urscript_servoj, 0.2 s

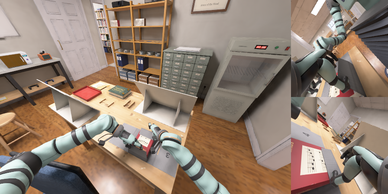R joints 32 12 -37 102 25 -65 44, 512 38 38, 27 26 -93, 82 43 37, 28, tips 13 11 91, 13 67 92, 5 37 62. L joints 39 53 -40 105 134 -74 -47, 390 106 68, -10 -37 -92, 19 90 -38, 37, tips 13 -5 93, 12 -72 94, 5 -37 63. Torso joints 233. Base. Camera 156 13 574, 80 12 -59, 14 -99 -2
servoj([0.5640, 0.2093, -0.6371, 1.7806, 0.4329, -1.1394, 0.7749]) # right
rq_move(167) # right
set_thumb([0.013, 0.011, 0.091]) # right
set_index([0.013, 0.067, 0.092]) # right
set_middle([0.005, 0.037, 0.062]) # right
servoj([0.6795, 0.9234, -0.7020, 1.8312, 2.3384, -1.2891, -0.8238]) # left
rq_move(139) # left
set_thumb([0.013, -0.005, 0.093]) # left
set_index([0.012, -0.072, 0.094]) # left
set_middle([0.005, -0.037, 0.063]) # left
set_torso([0.233])
set_base([0.000, 0.000, 0.0000])

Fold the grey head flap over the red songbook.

servoj([0.5591, 0.2115, -0.6413, 1.7717, 0.4208, -1.1175, 0.7705]) # right
rq_move(157) # right
set_thumb([0.014, 0.007, 0.090]) # right
set_index([0.013, 0.067, 0.091]) # right
servoj([0.5588, 0.9271, -0.6314, 1.8866, 2.1395, -0.9696, -0.6942]) # left
rq_move(125) # left
set_thumb([0.013, -0.001, 0.097]) # left
set_index([0.012, -0.074, 0.097]) # left
set_base([0.000, 0.000, -0.0002])
